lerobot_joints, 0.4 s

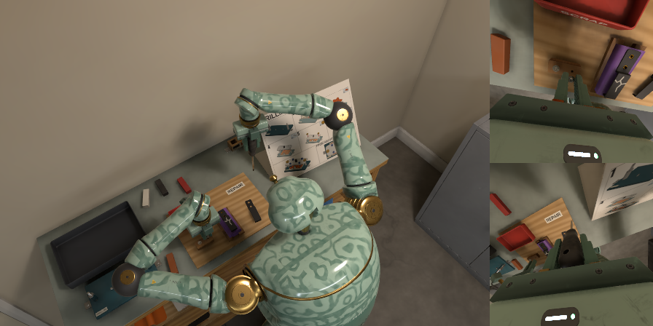R joints 149 17 -104 77 -92 123 -151, 512 -75 249, 0 1 -100, -24 -97 -1, 33. L joints 130 55 -98 133 -107 109 40, 398 208 65, 1 0 -100, -2 -100 0, 13. Torso joints 189. Base. Camera -223 366 1269, 53 -29 -79, -55 -83 -6
{"right_j1.pos": 149.1, "right_j2.pos": 16.8, "right_j3.pos": -104.2, "right_j4.pos": 76.7, "right_j5.pos": -91.9, "right_j6.pos": 122.9, "right_j7.pos": -150.8, "right_grip.pos": 30, "left_j1.pos": 130.1, "left_j2.pos": 55.2, "left_j3.pos": -97.7, "left_j4.pos": 132.7, "left_j5.pos": -107.1, "left_j6.pos": 109.2, "left_j7.pos": 40.5, "left_grip.pos": 12, "t1.pos": 189.0, "forward.pos": 0.0, "left.pos": 0.0, "turn_left.pos": 0.0}

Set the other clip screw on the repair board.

{"right_j1.pos": 149.1, "right_j2.pos": 16.8, "right_j3.pos": -104.2, "right_j4.pos": 76.6, "right_j5.pos": -91.9, "right_j6.pos": 122.9, "right_j7.pos": -150.9, "right_grip.pos": 0, "left_j1.pos": 129.6, "left_j2.pos": 55.3, "left_j3.pos": -98.0, "left_j4.pos": 133.0, "left_j5.pos": -107.6, "left_j6.pos": 108.8, "left_j7.pos": 40.8, "left_grip.pos": 8, "t1.pos": 189.0, "forward.pos": 0.0, "left.pos": 0.0, "turn_left.pos": 0.0}
